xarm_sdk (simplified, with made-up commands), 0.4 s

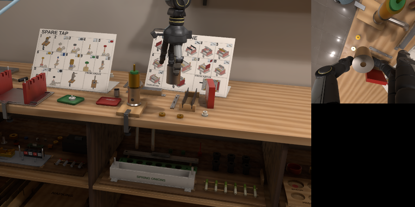R 660 -593 203, 1 1 -100, 91 41 2, 51, tips 0 -38 175, 30 105 172, 0 36 178, -30 95 176. Camera -794 -851 600, 91 21 -35, 23 -97 3
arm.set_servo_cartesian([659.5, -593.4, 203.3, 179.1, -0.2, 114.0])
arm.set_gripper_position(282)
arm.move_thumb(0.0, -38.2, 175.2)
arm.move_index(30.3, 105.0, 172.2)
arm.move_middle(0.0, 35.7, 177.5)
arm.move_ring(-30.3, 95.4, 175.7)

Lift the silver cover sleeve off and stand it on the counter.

arm.set_servo_cartesian([659.7, -597.5, 104.7, 179.1, 0.4, 114.1])
arm.set_gripper_position(200)
arm.move_thumb(0.0, -5.6, 164.3)
arm.move_index(30.3, 108.5, 169.6)
arm.move_middle(0.0, -12.5, 156.5)
arm.move_ring(-30.3, 95.1, 175.9)
